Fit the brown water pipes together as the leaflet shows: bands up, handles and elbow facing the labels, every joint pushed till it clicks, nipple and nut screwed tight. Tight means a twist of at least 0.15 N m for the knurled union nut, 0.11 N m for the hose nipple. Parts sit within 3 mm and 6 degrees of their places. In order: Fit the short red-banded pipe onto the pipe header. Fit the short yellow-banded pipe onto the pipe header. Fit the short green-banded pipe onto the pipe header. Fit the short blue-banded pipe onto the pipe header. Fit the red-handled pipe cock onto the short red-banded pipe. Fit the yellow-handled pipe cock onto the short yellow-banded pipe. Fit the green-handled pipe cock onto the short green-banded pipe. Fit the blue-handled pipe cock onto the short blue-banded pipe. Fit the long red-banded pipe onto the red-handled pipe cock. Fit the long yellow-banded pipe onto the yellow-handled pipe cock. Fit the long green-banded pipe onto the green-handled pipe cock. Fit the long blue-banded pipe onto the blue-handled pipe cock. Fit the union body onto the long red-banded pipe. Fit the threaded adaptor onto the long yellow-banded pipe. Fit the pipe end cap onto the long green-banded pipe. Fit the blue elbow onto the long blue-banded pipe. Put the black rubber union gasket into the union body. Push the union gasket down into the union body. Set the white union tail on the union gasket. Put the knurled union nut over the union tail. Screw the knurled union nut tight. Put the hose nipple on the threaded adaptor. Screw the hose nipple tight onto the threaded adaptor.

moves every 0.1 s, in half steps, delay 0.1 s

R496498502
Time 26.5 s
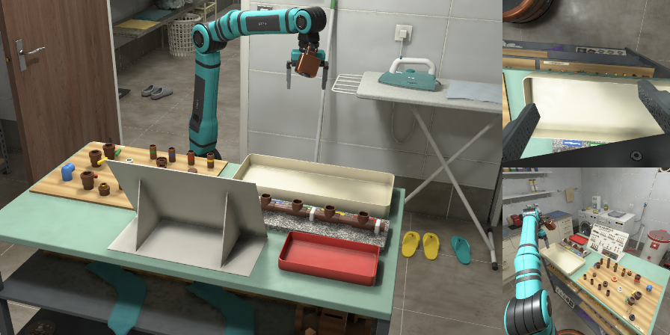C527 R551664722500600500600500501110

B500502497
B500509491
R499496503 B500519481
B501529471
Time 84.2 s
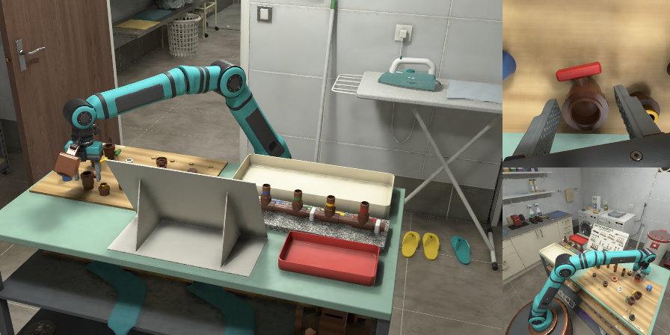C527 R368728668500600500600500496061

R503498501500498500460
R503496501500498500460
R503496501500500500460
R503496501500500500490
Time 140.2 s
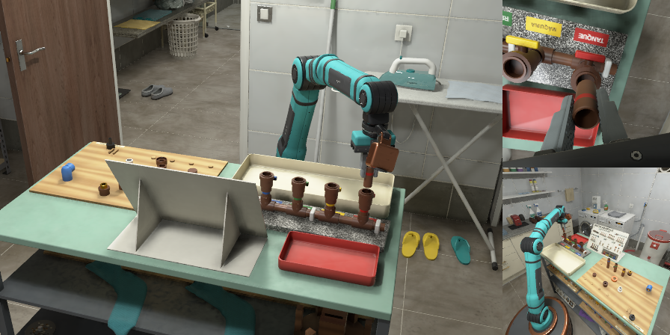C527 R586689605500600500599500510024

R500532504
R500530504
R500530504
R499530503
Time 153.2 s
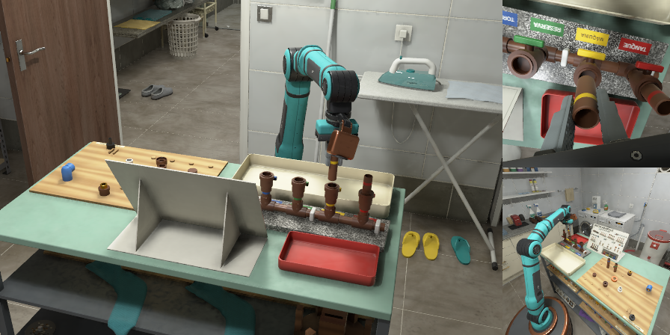C527 R562684614500600500600500510024

R501498502500500500500
hold
hold
R500510504
R500522504
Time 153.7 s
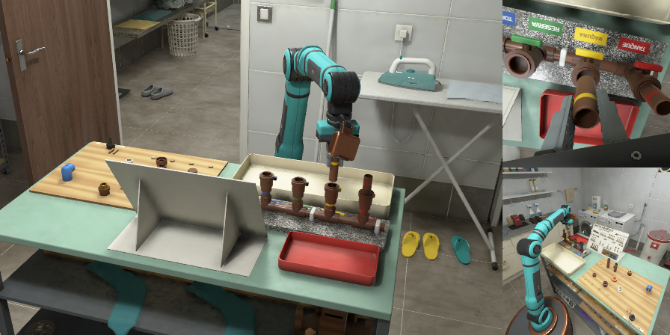C527 R562684614500600500600500510024

R500530504
R499532503
R499530503
R499530503
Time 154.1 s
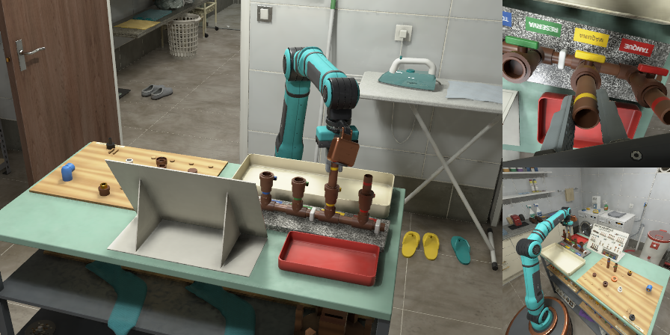C527 R562690614500600500600500510024

R500530504
R500526504
R501520502
R501516502
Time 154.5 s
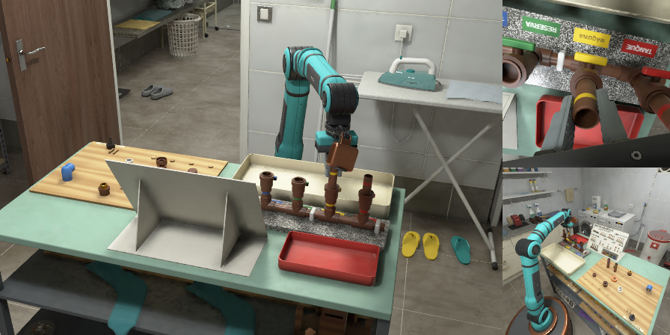C527 R562692614500600499600500510024

R500506500
R501496502
R501494502
hold
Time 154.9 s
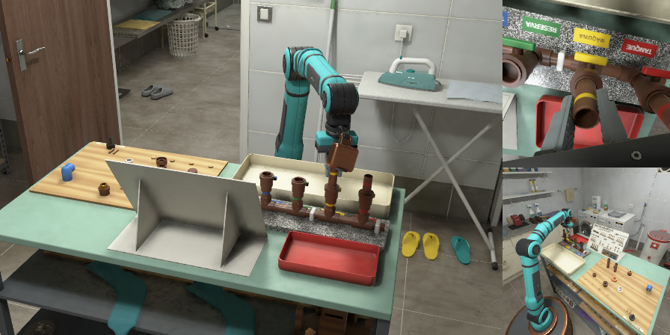C527 R562692614500600500600500510024

hold
hold
R499492503500500500516
hold
hold
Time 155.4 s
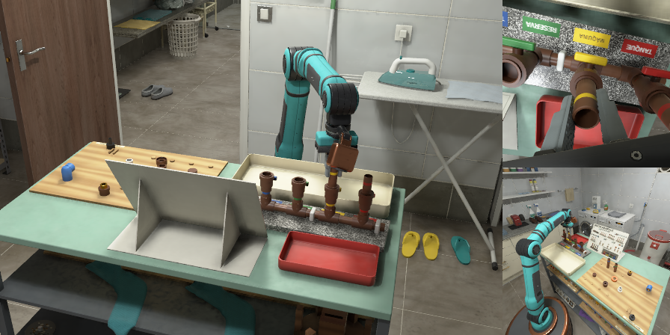C527 R562692614500600500600500510039

hold
R501488502
R502470504
R497438504
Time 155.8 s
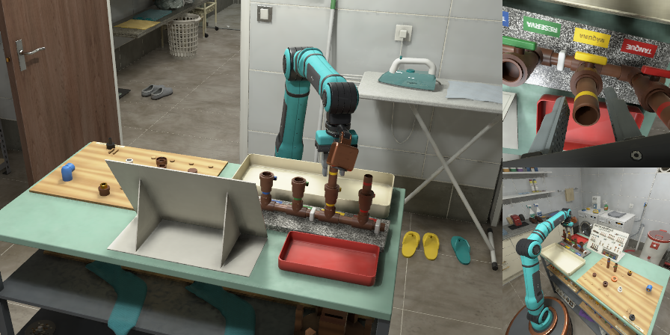C527 R562690614500600500600500510040

R494404505
R471388513
R441392524
R404422537
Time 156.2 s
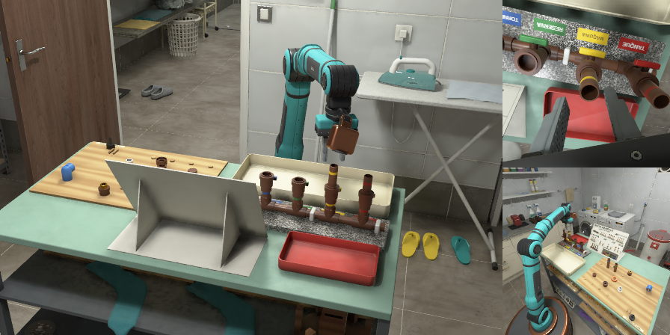C527 R559675615500600500599500510040

R377458546
R364494551
R360520551
R360532551500500500503
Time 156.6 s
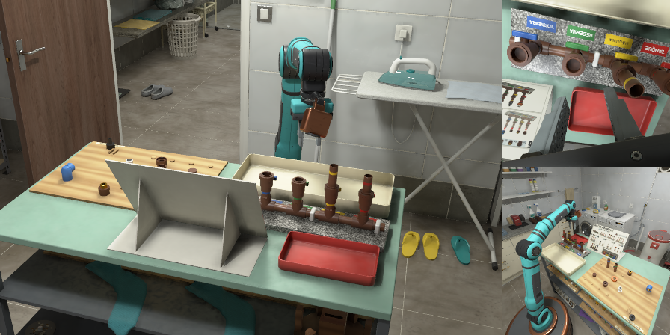C527 R539672622500600500600500510040

R360536551
R358536552
R358534552
R357536550
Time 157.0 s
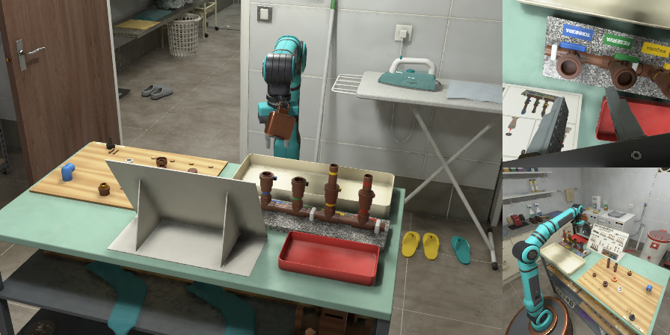C527 R516678629501600500600499510043

R357534550499500503500
R356534548
R356534548
R356532548
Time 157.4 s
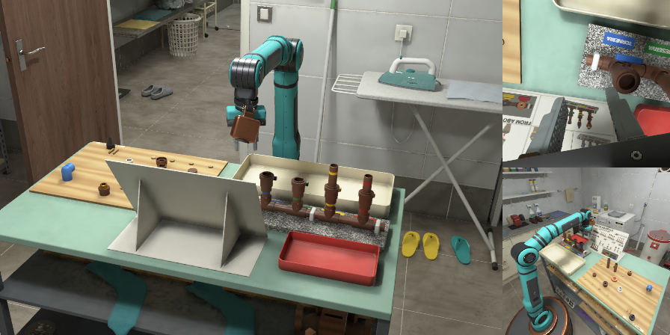C527 R493684636501600500600499510043

R357532550
R357530550
R357532550
R356532548
